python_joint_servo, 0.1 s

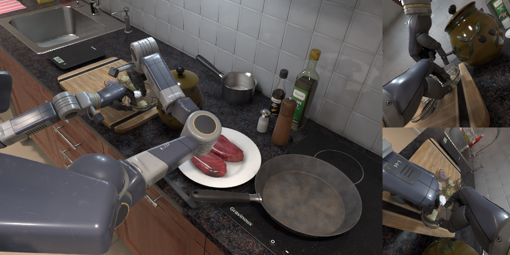R joints 40 94 -69 72 79 -73 -7, 637 -211 98, 12 -17 -98, 82 57 0, 19, tips 15 23 124, 15 71 125, 6 44 74, -10 40 66, -21 39 60. L joints 4 66 -66 77 29 -36 31, 608 -180 48, 43 -44 -79, -56 56 -61, 1, tips 15 -38 124, 23 -55 125, 7 -54 126, -10 -40 63, -21 -39 57. Torso joints 469. Camera -357 -391 754, 77 0 -64, 2 -100 3
right.servo_j([0.700, 1.648, -1.206, 1.253, 1.384, -1.279, -0.117])
right.gripper.move(0.019)
right.move_thumb(0.015, 0.023, 0.124)
right.move_index(0.015, 0.071, 0.125)
right.move_middle(0.006, 0.044, 0.074)
right.move_ring(-0.010, 0.040, 0.066)
right.move_little(-0.021, 0.039, 0.060)
left.servo_j([0.074, 1.157, -1.146, 1.341, 0.513, -0.622, 0.539])
left.gripper.move(0.001)
left.move_thumb(0.015, -0.038, 0.124)
left.move_index(0.023, -0.055, 0.125)
left.move_middle(0.007, -0.054, 0.126)
left.move_ring(-0.010, -0.040, 0.063)
left.move_little(-0.021, -0.039, 0.057)
torso.move(0.469)

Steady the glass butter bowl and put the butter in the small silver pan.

right.move_middle(0.006, 0.043, 0.074)
left.gripper.move(0.000)
left.move_thumb(0.015, -0.043, 0.123)
left.move_index(0.023, -0.053, 0.125)
left.move_middle(0.006, -0.051, 0.124)
left.move_ring(-0.010, -0.040, 0.062)
left.move_little(-0.021, -0.040, 0.055)
